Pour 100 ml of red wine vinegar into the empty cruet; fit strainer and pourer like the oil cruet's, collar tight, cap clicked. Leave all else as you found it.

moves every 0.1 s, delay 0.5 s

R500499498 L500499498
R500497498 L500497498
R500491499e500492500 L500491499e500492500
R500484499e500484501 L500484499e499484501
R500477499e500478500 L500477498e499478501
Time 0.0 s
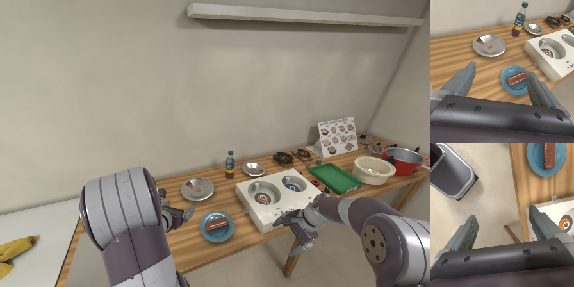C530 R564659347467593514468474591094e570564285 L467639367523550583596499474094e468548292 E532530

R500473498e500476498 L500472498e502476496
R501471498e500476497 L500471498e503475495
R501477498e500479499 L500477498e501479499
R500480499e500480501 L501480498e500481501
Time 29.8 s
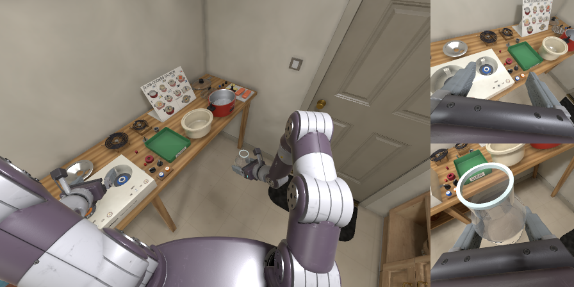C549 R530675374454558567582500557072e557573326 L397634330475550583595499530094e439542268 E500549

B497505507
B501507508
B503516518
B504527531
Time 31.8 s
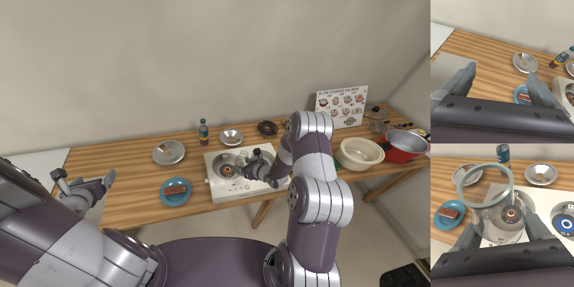C549 R530675373454558567582500557072e557573326 L397634330475551583595499530094e439542267 E500549

B501510511
hold
hold
hold
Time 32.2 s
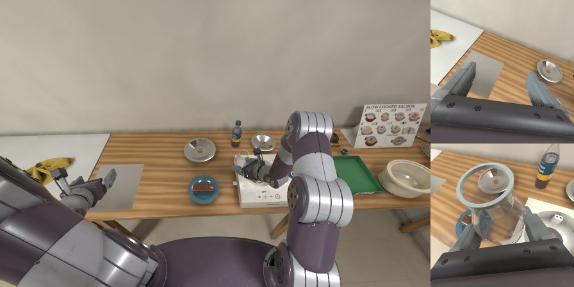C549 R530675374454558567582500557072e557573326 L398634330475551583596499530094e440542267 E500549

hold
hold
hold
hold
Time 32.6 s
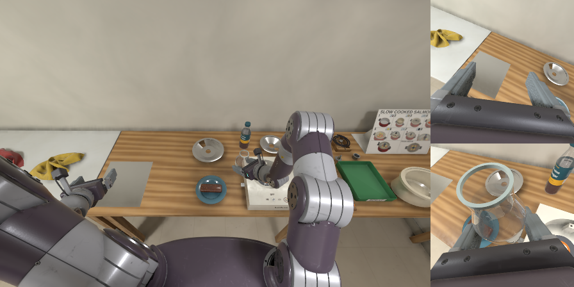C549 R530675374454558567582500557072e556573326 L397633330475550583596499530094e439542268 E500549

hold
hold
B505502500
B518507499
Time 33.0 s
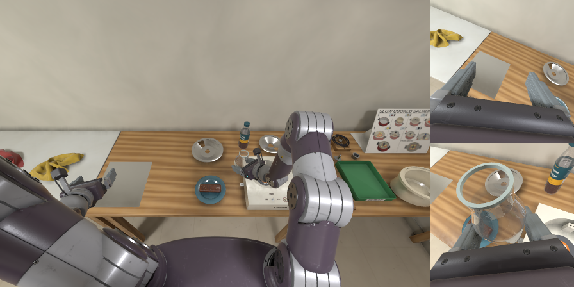C549 R530675374454558567582500557072e556573326 L397634330475551582595499530094e438542268 E500549

B533514499
B544518498
B549520498
B548520498
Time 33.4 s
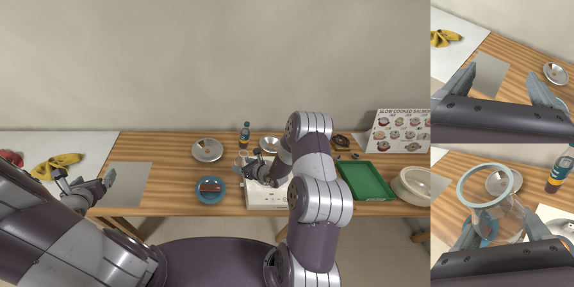C549 R529675374454558567582500557072e555573327 L397633331475550583595499530094e438542268 E500549

B540517499
B527511499
B512505500
hold
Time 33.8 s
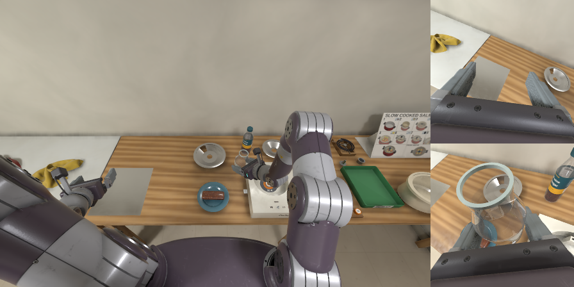C549 R529675375454558567582500557072e555573327 L397633331475551583595499530094e438542268 E500549

hold
hold
hold
hold
